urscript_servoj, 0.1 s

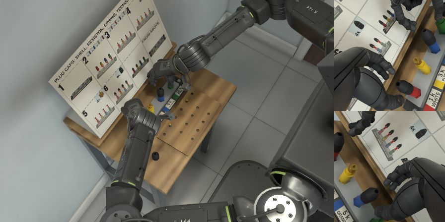R joints 69 33 -93 102 37 -58 62, 533 -43 115, 0 1 -100, 93 37 0, 36, tips 12 15 105, 20 63 106, 5 64 105, -8 34 56, -18 33 49. L joints 77 43 -101 107 45 -46 52, 523 95 126, 0 0 -100, -87 50 0, 36, tips 12 -15 105, 20 -64 106, 5 -64 105, -8 -34 55, -18 -32 50. Torso joints 793. Base. Camera 187 399 1189, 24 -32 -92, -83 -56 -2
servoj([1.2127, 0.5732, -1.6292, 1.7725, 0.6481, -1.0055, 1.0808]) # right
rq_move(140) # right
set_thumb([0.012, 0.015, 0.105]) # right
set_index([0.020, 0.063, 0.106]) # right
set_middle([0.005, 0.064, 0.105]) # right
set_ring([-0.008, 0.034, 0.056]) # right
set_little([-0.018, 0.033, 0.049]) # right
servoj([1.3448, 0.7514, -1.7680, 1.8599, 0.7796, -0.8091, 0.9112]) # left
rq_move(141) # left
set_thumb([0.012, -0.015, 0.105]) # left
set_index([0.020, -0.064, 0.106]) # left
set_middle([0.005, -0.064, 0.105]) # left
set_ring([-0.008, -0.034, 0.055]) # left
set_little([-0.018, -0.032, 0.050]) # left
set_torso([0.793])
set_base([0.000, 0.000, 0.0000])

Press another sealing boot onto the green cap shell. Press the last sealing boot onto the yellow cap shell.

servoj([1.1826, 0.5824, -1.5922, 1.7982, 0.5566, -1.2353, 1.3713]) # right
rq_move(138) # right
set_ring([-0.008, 0.033, 0.056]) # right
set_little([-0.018, 0.032, 0.050]) # right
servoj([1.3388, 0.8958, -1.8014, 2.0352, 0.7269, -0.8043, 0.9158]) # left
rq_move(142) # left
set_thumb([0.013, -0.015, 0.105]) # left
set_middle([0.005, -0.063, 0.105]) # left
set_little([-0.018, -0.032, 0.049]) # left
set_base([0.000, 0.000, 0.0002])
